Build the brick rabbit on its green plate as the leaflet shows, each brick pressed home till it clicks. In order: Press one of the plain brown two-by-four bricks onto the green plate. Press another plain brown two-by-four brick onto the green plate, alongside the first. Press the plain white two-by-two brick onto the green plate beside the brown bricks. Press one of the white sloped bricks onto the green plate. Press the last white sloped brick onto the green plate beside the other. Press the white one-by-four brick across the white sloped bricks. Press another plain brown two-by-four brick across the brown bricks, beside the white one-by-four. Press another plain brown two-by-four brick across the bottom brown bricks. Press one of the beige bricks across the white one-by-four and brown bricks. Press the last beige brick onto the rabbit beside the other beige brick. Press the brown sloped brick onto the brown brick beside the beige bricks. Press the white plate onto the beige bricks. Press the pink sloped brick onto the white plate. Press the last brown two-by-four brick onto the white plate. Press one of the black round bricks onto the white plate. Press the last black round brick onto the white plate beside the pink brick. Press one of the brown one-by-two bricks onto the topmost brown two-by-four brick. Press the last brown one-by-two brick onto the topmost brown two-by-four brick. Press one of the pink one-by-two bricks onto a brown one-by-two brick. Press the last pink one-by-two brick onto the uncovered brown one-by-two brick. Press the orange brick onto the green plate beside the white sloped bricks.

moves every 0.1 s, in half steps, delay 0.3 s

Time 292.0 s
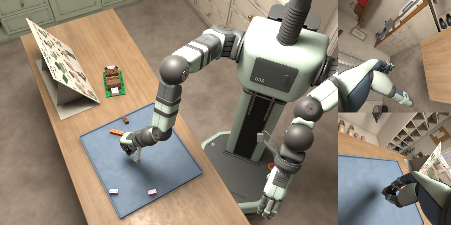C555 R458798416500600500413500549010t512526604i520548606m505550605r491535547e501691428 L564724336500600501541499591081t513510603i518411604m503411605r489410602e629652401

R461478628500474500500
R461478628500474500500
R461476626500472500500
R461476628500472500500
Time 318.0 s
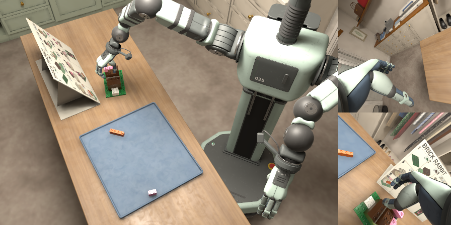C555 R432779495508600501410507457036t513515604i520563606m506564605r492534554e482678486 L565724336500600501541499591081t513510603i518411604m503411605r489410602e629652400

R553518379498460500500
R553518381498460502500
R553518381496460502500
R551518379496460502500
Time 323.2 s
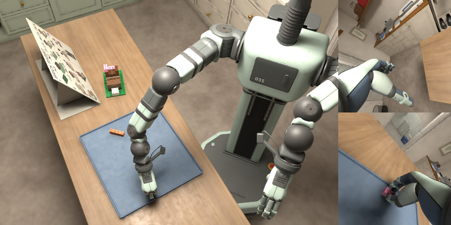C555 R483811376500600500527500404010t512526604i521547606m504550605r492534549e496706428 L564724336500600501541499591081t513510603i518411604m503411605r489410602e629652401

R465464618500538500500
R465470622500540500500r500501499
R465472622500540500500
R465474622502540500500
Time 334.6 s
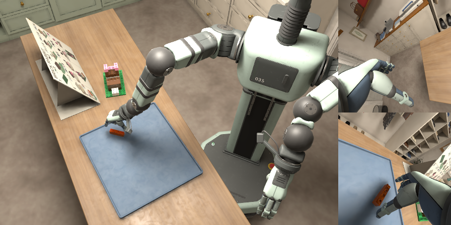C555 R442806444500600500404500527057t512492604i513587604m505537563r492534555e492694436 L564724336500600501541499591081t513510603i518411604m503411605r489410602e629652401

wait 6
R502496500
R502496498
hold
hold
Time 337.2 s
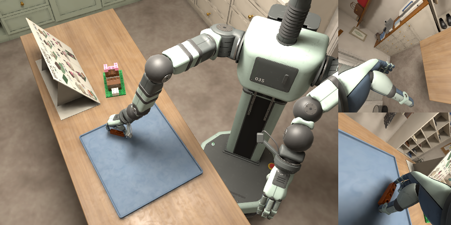C555 R441813443500600500404500527044t513501605i513577605m505537563r492534555e491701435 L564724336500600501541499591081t513510603i518411604m503411605r489410602e629652401

Rt500502500
hold
Rt500502500
Rt500503500i500493501
Rt500515499i501482500m500500497r500500498
Rt501526497i502471497
Rt501529497i502471497r500500497
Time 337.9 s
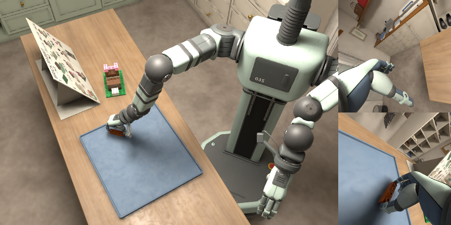C555 R441813443500600500404500527041t513504605i513578605m505537563r492534555e491701435 L564724336500600501541499591081t513510603i518411604m503411605r489410602e629652401

Rt502530496i502471496m500500497
R502484502t502530495r500500498
R502466502m500500497r500500498
R504440502500498500500m500500497r500500498
R502418506500494498500
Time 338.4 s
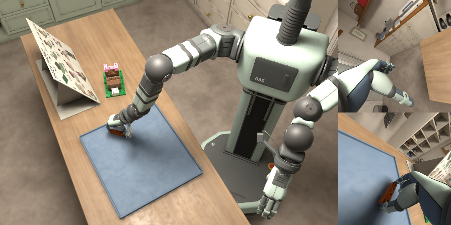C555 R441813443500600500404500527038t512505605i512575606m505537559r492534552e491701435 L564724336500600501541499591081t513510603i518411604m503411605r489410602e629652401

R492402528500490500500m500500498r500500498
R483404556500488500500m500500498r500501498
R471428586500486500500
R463454606500486498500
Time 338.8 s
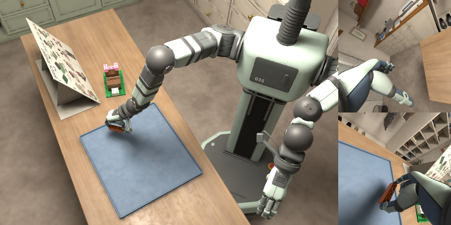C555 R441802444500600500403500525038t513505605i512575606m505537556r492534550e492690437 L564724336501600501541499591081t513510603i518411604m503411605r489410602e629652401

R459472618500486498500m500501499r500501499
R457478618500486500500
R463478620500486502500
R471476620500486502500
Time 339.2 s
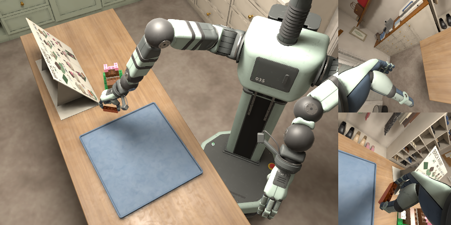C555 R435786460500600500401500516038t513505605i512575606m505537554r492535548e490676452 L565724336500600501541499591081t513510603i518411604m503411605r489410602e629652401

R485476624500488500500
R493476626500488500500
R501476626498486500500
R507478626498486500500
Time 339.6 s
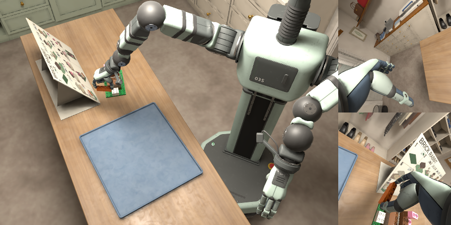C555 R426782485500600500400500506039t513505605i512575606m505538553r492535548e485675470 L564724336501600501541499591081t513510603i518411604m503411605r489410602e629652400

R511484628500486500500
R509494624500486502500e483554566
R509532604500486502500e479578566
R509572578500488500500
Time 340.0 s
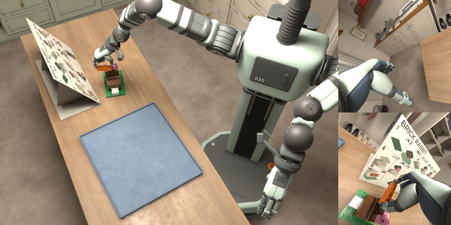C555 R425777511500600499400500497039t513505605i512575606m505538553r492535548e482678486 L564724336500600501541499591081t513510603i518411604m503411605r489410602e629652400

R506600542500488500500
R504606516500488502500
R504594502500490502500
R504574500500494500500
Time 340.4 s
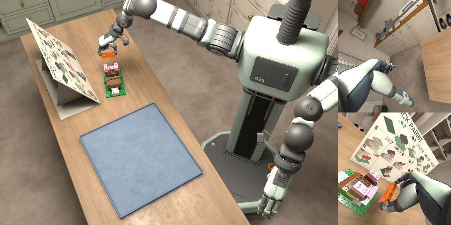C555 R426784533500600500401500487039t513505605i512575606m505538553r492535548e478692500 L564724337500600501541499591081t513510603i518411604m503411605r489410602e629652400

R504550500
R504532500
R502514500
hold
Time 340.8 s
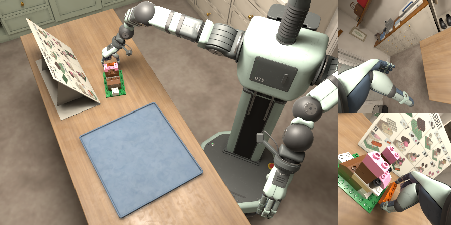C555 R426804535500600500402500480039t513505605i512575606m505538553r492535548e478707509 L564724336500600501541499591081t513510603i518411604m503411605r489410602e629652400

R502498500
hold
Rt500529496i503471496r500501499
hold
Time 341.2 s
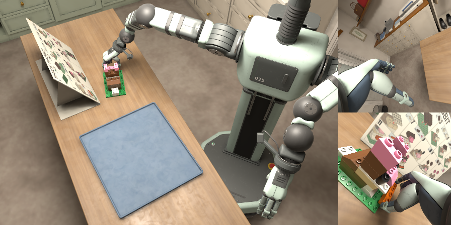C555 R426808535500600500402500480039t513505605i512575606m505538553r492535548e479711511 L564724336500600501541499591081t513510603i518411604m503411605r489410602e629652400

hold
hold
R502500502500498502500
R502506502t503530496
R502510502500500504500
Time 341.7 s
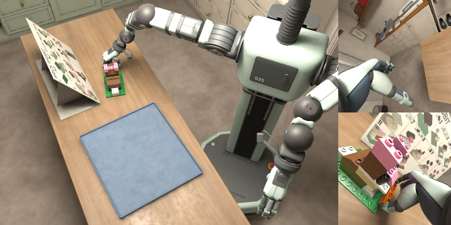C555 R426808535500600500402500480039t511505605i513575606m505538553r492536547e479711511 L564724336500600501541499591081t513510603i518411604m503411605r489410602e629652400

R502510500500500504500
R502508500
R502504500
R504506502
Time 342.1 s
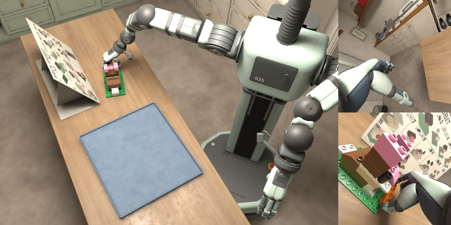C555 R426810535498600500402498479039t511505605i513575606m505538553r492536547e479712511 L564724336500600501541499591081t513510603i518411604m503411605r489410602e629652400

R504508502t504530495
R506510502
R506514502
R506518504
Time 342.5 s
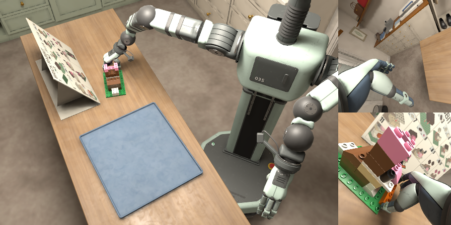C555 R426811535498600500402498479039t511505605i513575606m505538553r492536547e479713512 L564724336500600501541499591081t513510603i518411604m503411605r489410602e629652400

R506522504
R508524504
R508522504
R508524504t501528496
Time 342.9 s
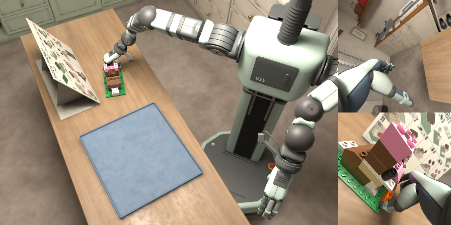C555 R426813535497600500402497479038t514506605i513576605m505538553r492536547e479715513 L565724336500600501541499591081t513510603i518411604m503411605r489410602e628652400

hold
hold
R504510500t501524497i502474497
R502502498t500510500i501489500
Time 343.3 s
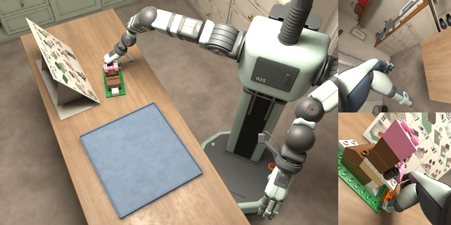C555 R426813535497600500402497478038t514506605i512576605m505538553r492536547e480716513 L565724336500600501541499591081t513510603i518411604m503411605r489410602e628652400

R500502498t501500500i501500500
R502500498t501500500i500501500
Ri500502500
Rt500501500i500501500
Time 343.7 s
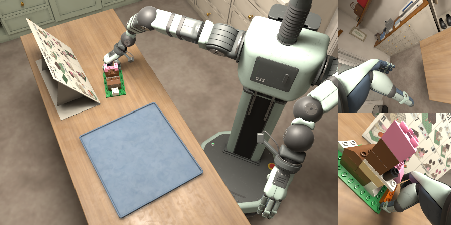C555 R426813535498600500402498479040t513504605i512575605m505538553r492536547e479715513 L564724337500600501541499591081t513510603i518411604m503411605r489410602e628652400

R502486500t500499500i500502500
R502468502t500494500i500506500m500499502r500499502
R504440508t500488499i500510499m500499505r500498505
R506420516t500488499i501509499m500500505r500498505
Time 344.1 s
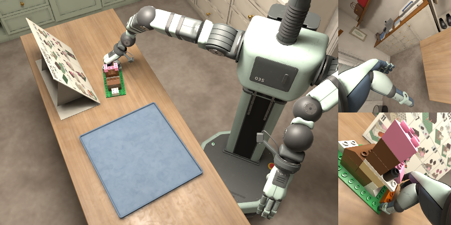C555 R426813535498600500402498479042t513503604i512578605m505538553r492536547e479715513 L564724336501600501541499591081t513510603i518411604m503411605r489410602e629652400

R508406530m500500505r500498505
R512404542m500500505r500499504
R513406552m500499504r500500503
R513410554498500502500r500500502
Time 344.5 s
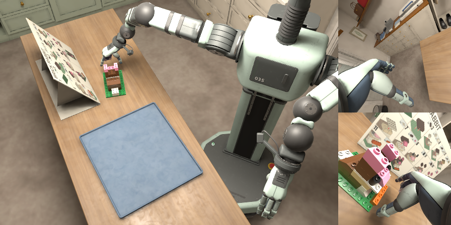C555 R426800537498600500402498479059t513491604i513588604m505537558r492534551e478708509 L564724336500600501541499591081t513510603i518411604m503411605r489410602e629652400

R513424550
R512438540
R508456528
R506470518
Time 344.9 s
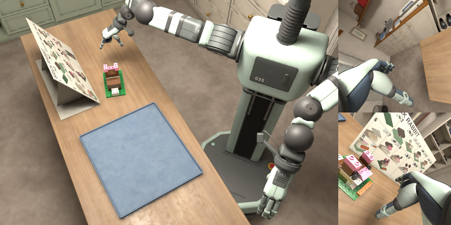C555 R429781547497600500402497479060t513489603i513589604m505536562r492534555e478704508 L564724336500600501541499591081t513510603i518411604m503411605r489410602e629652400

hold
R504494504
hold
hold
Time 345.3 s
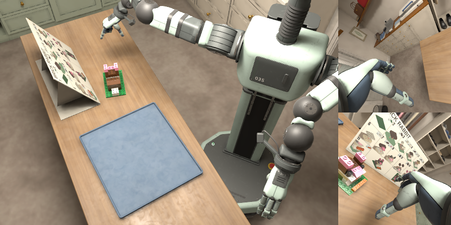C555 R430773552498600499402497479060t513489603i513589604m505536562r492534555e479706511 L564724336500600501541499591081t513510603i518411604m503411605r489410602e629652400

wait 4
R504500500
hold
hold
R502498502
hold
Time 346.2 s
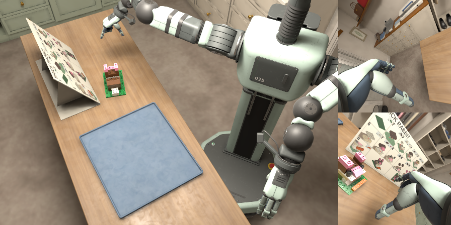C555 R430773552497600499402497479060t513489603i513589604m505536562r492534555e479706511 L564724336500600501541499591081t513510603i518411604m503411605r489410602e629652400

hold
hold
hold
hold
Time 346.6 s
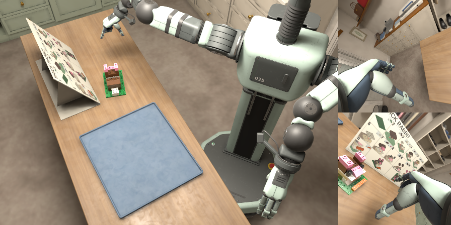C555 R430773552497600499402497479060t513489603i513589604m505536562r492534555e479706511 L564724336500600501541499591081t513510603i518411604m503411605r489410602e629652400

hold
hold
hold
hold
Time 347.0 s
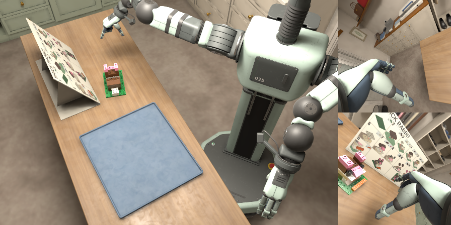C555 R430773552497600499402497479060t513489603i513589604m505536562r492534555e479706511 L564724336500600501541499591081t513510603i518411604m503411605r489410602e629652400

hold
hold
hold
hold
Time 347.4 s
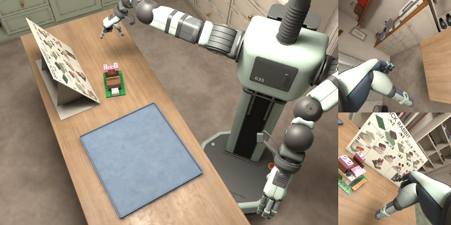C555 R430773552497600499402497479060t513489603i513589604m505536562r492534555e479706511 L564724336500600501541499591081t513510603i518411604m503411605r489410602e629652400

done
